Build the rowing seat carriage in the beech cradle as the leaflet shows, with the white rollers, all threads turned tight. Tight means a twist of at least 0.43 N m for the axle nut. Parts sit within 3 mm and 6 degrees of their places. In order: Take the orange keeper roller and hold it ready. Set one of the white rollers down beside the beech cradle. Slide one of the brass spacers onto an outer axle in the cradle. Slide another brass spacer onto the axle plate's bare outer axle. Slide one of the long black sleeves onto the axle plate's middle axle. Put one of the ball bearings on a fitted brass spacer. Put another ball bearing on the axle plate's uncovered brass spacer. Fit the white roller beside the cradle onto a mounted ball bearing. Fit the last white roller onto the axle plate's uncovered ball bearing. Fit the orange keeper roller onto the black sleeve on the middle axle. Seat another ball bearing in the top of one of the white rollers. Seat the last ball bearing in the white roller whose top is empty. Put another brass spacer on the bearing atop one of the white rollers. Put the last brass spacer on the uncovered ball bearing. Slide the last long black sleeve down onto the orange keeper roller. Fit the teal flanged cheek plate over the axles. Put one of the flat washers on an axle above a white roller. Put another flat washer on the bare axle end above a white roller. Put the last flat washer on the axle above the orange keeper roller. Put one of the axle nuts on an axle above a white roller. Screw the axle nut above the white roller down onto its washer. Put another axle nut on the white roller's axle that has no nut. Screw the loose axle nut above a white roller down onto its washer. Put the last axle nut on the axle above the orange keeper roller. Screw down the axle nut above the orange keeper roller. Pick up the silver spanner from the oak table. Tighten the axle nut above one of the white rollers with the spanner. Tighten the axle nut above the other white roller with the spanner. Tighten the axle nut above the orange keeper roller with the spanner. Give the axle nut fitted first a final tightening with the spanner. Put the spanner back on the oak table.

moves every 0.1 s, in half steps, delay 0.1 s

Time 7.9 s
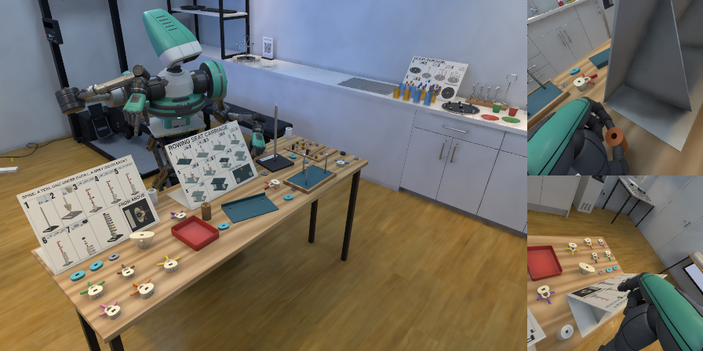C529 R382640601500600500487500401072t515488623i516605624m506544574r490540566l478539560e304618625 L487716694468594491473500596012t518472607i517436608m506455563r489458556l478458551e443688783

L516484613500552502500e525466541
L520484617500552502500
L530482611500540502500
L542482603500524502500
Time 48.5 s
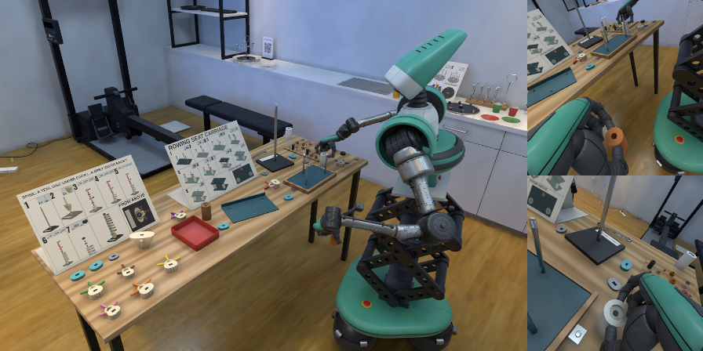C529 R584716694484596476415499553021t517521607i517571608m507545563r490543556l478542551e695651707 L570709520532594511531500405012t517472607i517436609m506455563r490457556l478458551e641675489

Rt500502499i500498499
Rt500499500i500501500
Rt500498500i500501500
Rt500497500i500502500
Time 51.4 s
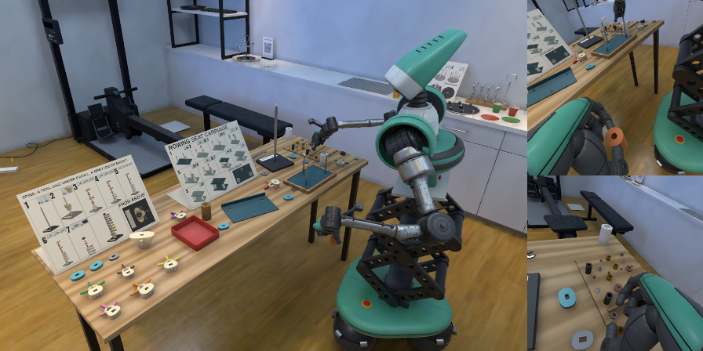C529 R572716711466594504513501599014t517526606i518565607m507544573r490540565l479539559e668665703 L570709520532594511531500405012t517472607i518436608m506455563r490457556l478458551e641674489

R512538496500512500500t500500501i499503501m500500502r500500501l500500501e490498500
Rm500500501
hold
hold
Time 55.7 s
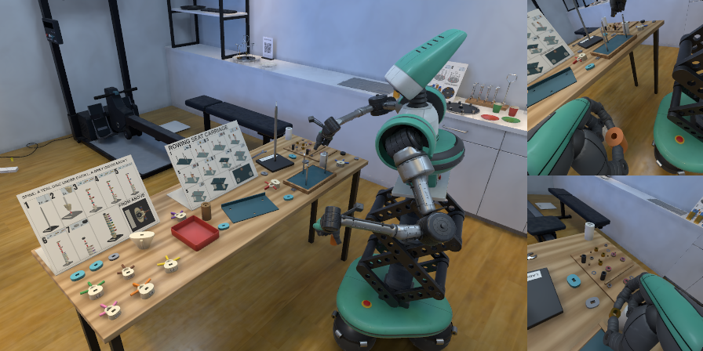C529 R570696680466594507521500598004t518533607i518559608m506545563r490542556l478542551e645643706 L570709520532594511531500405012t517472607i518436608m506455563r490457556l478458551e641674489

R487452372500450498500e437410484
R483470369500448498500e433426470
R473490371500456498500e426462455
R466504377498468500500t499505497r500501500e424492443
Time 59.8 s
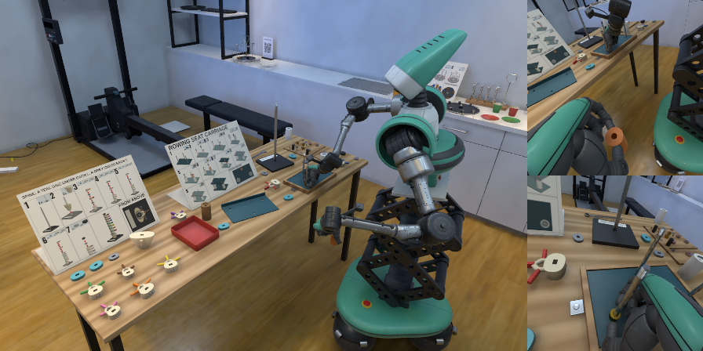C529 R556725637466594492478500598015t517526607i517567607m506544570r490541562l479540555e616644682 L570709520532594511531500405012t517472607i518436608m506455563r490457556l478458551e641674489

Rm500499503r500500502l501499503
Rr500500502
Rm500500501
Rl500500501
Rl500500501
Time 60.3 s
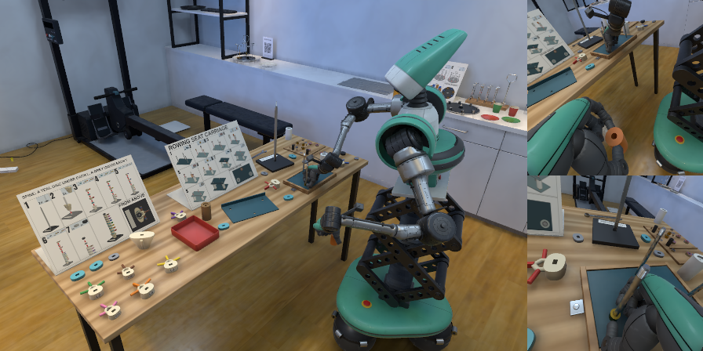C529 R556725637466594492478500598014t517526606i517568607m506544574r490541566l479539559e616644682 L570709520532594511531500405012t517472607i518436608m506455563r490457556l478458551e641674489

R502496500
R510480504
R520458507
R537436519500506500500
R549420530500512500500
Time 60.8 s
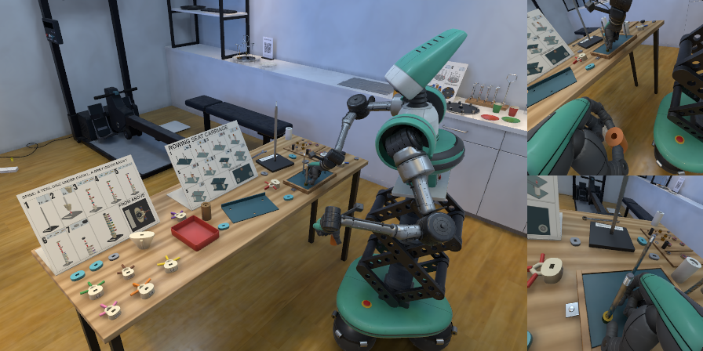C529 R560718639466594492479500598014t517526606i517568607m506544574r490541566l479539559e618640686 L570709520532594511531500405012t517472607i518436608m506455563r490457556l478458551e641674489

R556406546500520500500
R554398558500526500500e536432545
R549404576502534498500e544424548
R539420593502538498500e550424542
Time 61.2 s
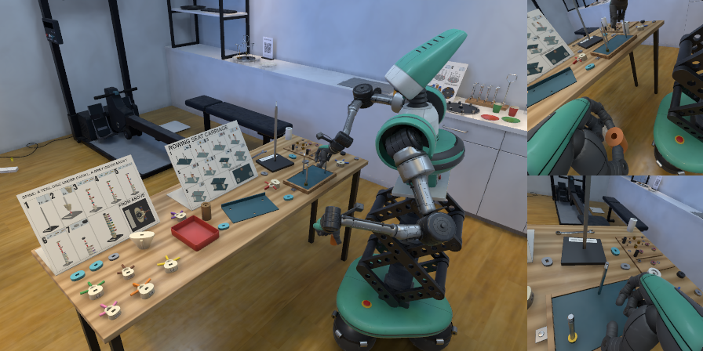C529 R571698651465594499497500600014t517526606i517568607m506544574r490541566l479539559e626628696 L570709520532594511531500405012t517472607i518436608m506455563r490457556l478458551e641675489

R514458610500538498500e551450538
R488498622500536498500
R470534625500532498500
R462550621502528500500
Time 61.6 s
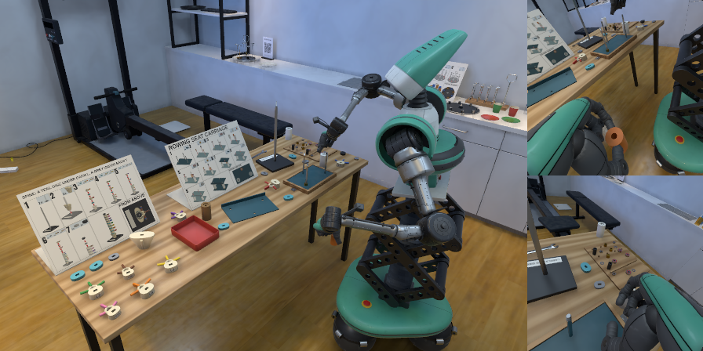C529 R570695675466594507522500598014t517526606i517568607m506544574r490541566l479539559e636622703 L570709520532594511531500405012t517472607i518436608m506455563r490457556l478458551e641675489

R462556619502524500500
R466554621500522500500
R474550625500522500500
R481546629502520502500
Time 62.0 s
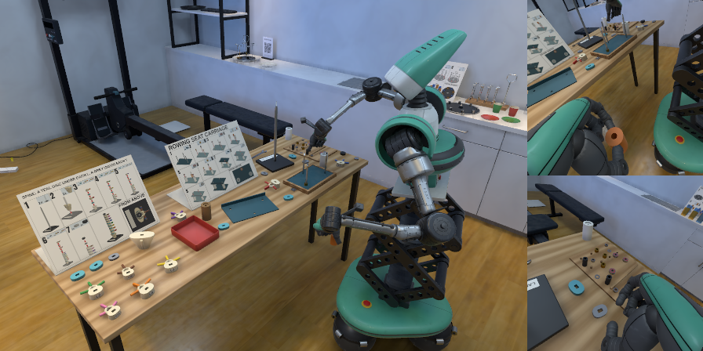C529 R563707700469594512538500593014t517526606i517568607m506544574r490541566l479539559e638628704 L570709520532594511531500405012t517472607i518436608m506455563r490457556l478458551e641675489

R485542631502516502500
R489538630500516500500
R491534630500516500500
R490534620502514502500
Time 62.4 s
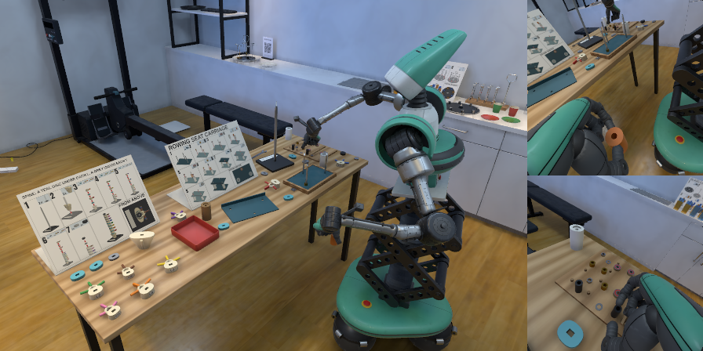C529 R561715727471594516548500587014t517526606i517568607m506544574r490541566l479539559e638633704 L570709520532594511531500405012t517472607i518436608m506455563r490457556l478458551e641675489

R493540590502510502500
R496542554
R499528524502502500500
hold
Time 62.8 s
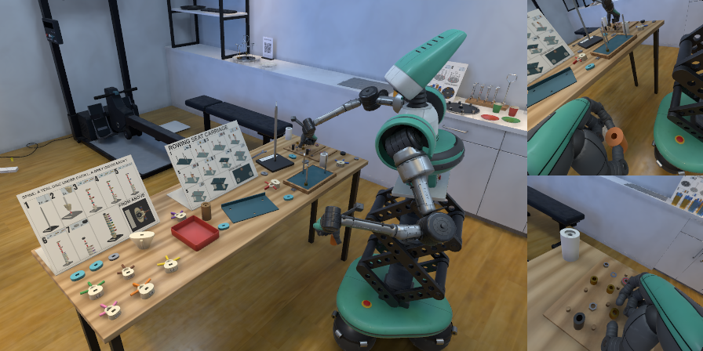C529 R560723740471594518553500585014t517526606i517568607m506544574r490541566l479539559e635638701 L570709520532594511531500405012t517472607i518436608m506455563r490457556l478458551e641675489

hold
hold
R506512506
R512522512498500502500
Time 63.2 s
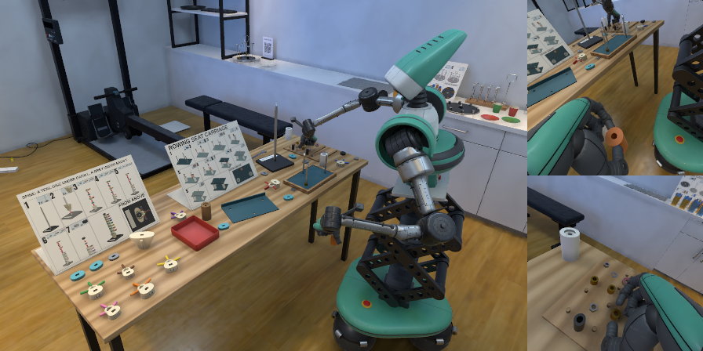C529 R560723740471594519553499585014t517526606i517568607m506544574r490541566l479539559e635638701 L570709520532594511531500405012t517472607i518436608m506455563r490457556l478458551e641675489

R512528512
R506524506
hold
R500504500
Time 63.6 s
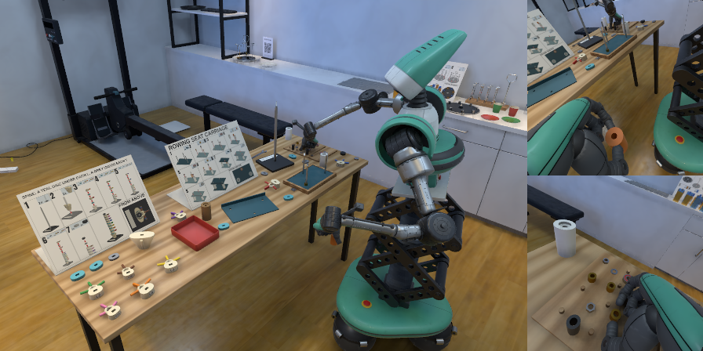C529 R562728742470594518553501585014t517526606i517568607m506544574r490541566l479539559e636641701 L570709520532594511531500405012t517472607i518436608m506455563r490457556l478458551e641675489

hold
R500500500t500505500i500495500
hold
hold
Ri500495500
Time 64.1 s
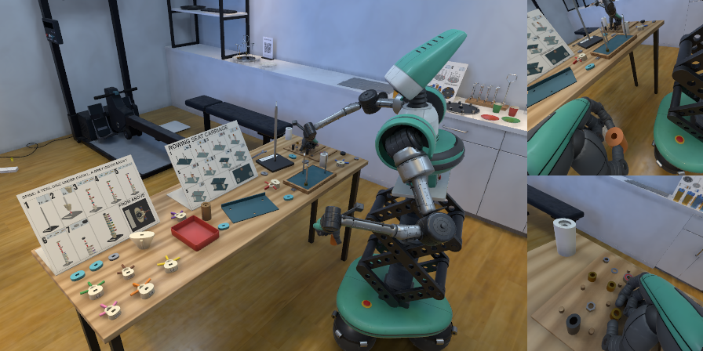C529 R562728742470594518553501585009t517530606i518564608m506544574r490541566l479539559e635641701 L570709520532594511531500405012t517472607i518436608m506455563r490457556l478458551e641675489

Rt500501500i500495500
Rt500501500
Rt500503500i500495500
Rt500500499i500498499
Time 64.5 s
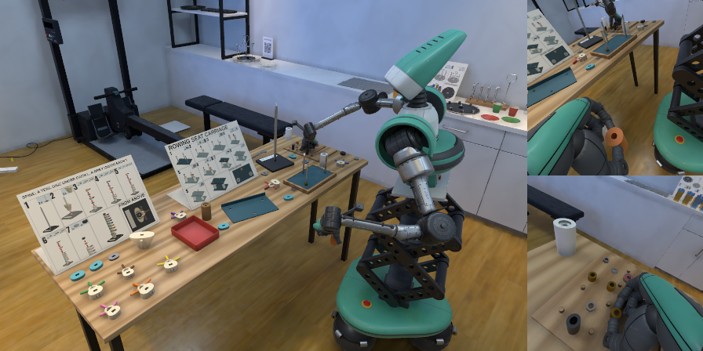C529 R562728742470594518553501585005t517532607i518560608m506544574r490541566l479539559e635641701 L570709520532594511531500405012t517472607i518436608m506455563r490457556l478458551e641675489

Rt501502498i501497498m500500498r500500498l500501499 Lt499494497i502511494
Rt501505497i501495496m500500497r500500497l501500497
Rm500500497
Rt500506498i501494497m500500497r500500497l501501497
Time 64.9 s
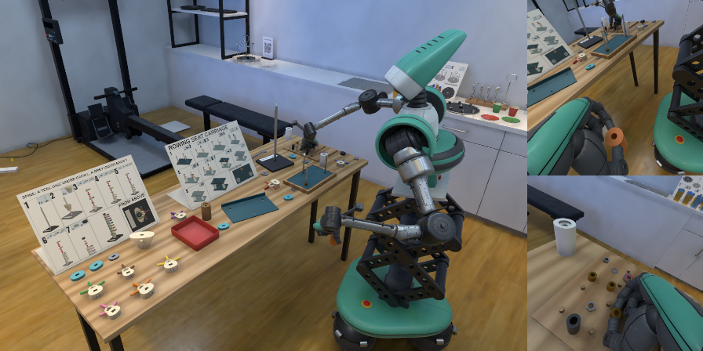C529 R562728742470594518553501585004t518532606i518559608m506544573r490541565l479539558e635641701 L570709520532594511531500405012t517472607i518436608m506455563r490457556l478458551e641675489

Ri501493497m500500497r500500497l501501497
Rm500500497
Rm500500497r500500497l500500498
hold
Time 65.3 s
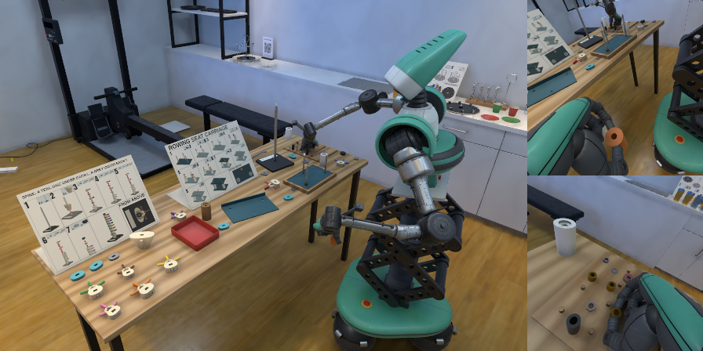C529 R562728742470594518553501585003t518533606i518559608m506544568r490540560l479540554e635641701 L570709520532594511531500405012t517472607i518436608m506455563r490457556l478458551e641675489

Rm500500497r500501497l500500498
hold
Rm500500497r500501498l500501499
hold
Rm500501498r500501498l500501499
R502488498500502500500
R502470494
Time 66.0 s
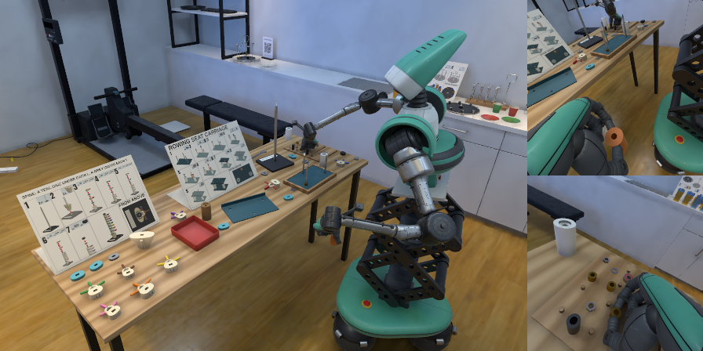C529 R562728742470594518553501585004t518533606i518559608m506544563r490542557l479541551e636641701 L570709520532594511531500405012t517472607i518436608m506455563r490457556l478458551e641675489

R503452484500506500500
R509446468500512498500
R514438445500520500500
R519432425500526500500
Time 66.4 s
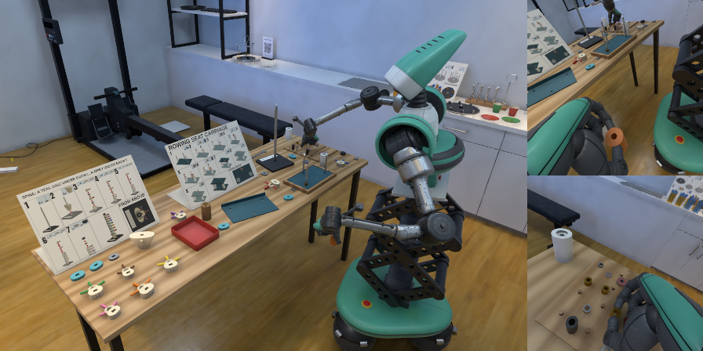C529 R563719737472594520558500582004t518533606i518559608m506545563r490542556l478541551e638635704 L570709520532594511531500405012t517472607i518436608m506455563r490457556l478458551e641675489

R525428409500522500500
R530428401500508498500
R534430399500488498500
R538436399500468498500
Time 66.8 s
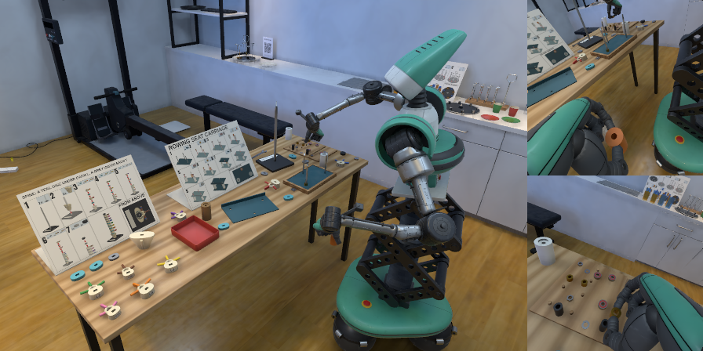C529 R568704719474594523566500575004t518533606i518559608m506545563r490542556l478541551e642628706 L570709520532594511531500405012t517472607i518436608m506455563r490457556l478458551e641675489

R542442396500454498500
R544444396498448498500
R544452392498446498500
R544466388500448498500
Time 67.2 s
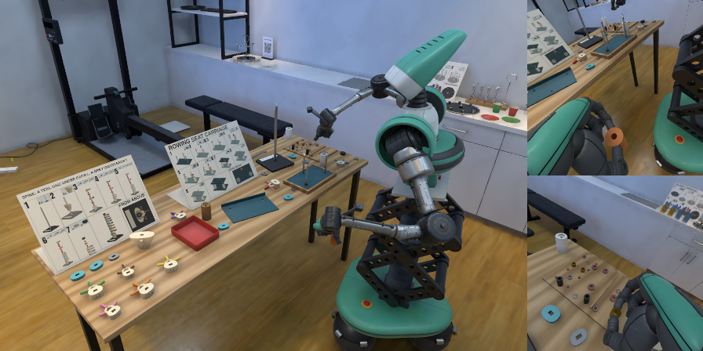C529 R576693700469594515543500590004t518533606i518559608m506545563r490542556l478541551e649623709 L570709520532594511531500405012t517472607i518436608m506455563r490457556l478458551e640675489

R542488386500454500500e504488500
R536510391500462500500
R529524405500474498500
R521530427498484498500
